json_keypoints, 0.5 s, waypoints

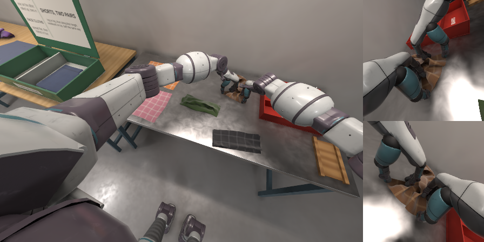R 881 -108 20, 1 0 -100, 99 12 1, 47, tips 22 24 153, 30 92 155, 6 92 154. L 898 7 21, 0 -2 -100, -61 79 -2, 43, tips 22 -26 153, 30 -89 155, 6 -90 155. Base. Head 24 57. Camera 156 29 670, 49 22 -84, 41 -91 0
{"right": {"points": [880.0, -107.8, 140.4, 847.9, -111.9, 20.0, 914.9, -104.0, 20.8], "thumb": [21.6, 24.1, 152.7], "index": [29.7, 91.8, 154.6], "middle": [5.9, 92.0, 154.5]}, "left": {"points": [897.9, 9.8, 141.1, 879.0, 31.8, 20.5, 917.5, -17.8, 21.7], "thumb": [21.7, -26.3, 153.3], "index": [30.0, -89.2, 154.8], "middle": [5.8, -89.6, 154.5]}, "base": [0.0, 0.0, 0.000], "head": [0.421, 1.001]}

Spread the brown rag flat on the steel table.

{"right": {"points": [879.3, -107.9, 137.4, 848.2, -111.8, 16.9, 913.6, -104.1, 17.8], "thumb": [21.5, 27.6, 152.9], "index": [29.7, 89.4, 154.1], "middle": [5.9, 90.6, 154.0]}, "left": {"points": [897.3, 9.7, 137.0, 879.7, 30.5, 16.4, 916.0, -16.4, 17.6], "thumb": [21.6, -30.2, 152.6], "index": [30.0, -86.1, 154.2], "middle": [5.8, -88.1, 154.0]}, "head": [0.420, 1.001]}
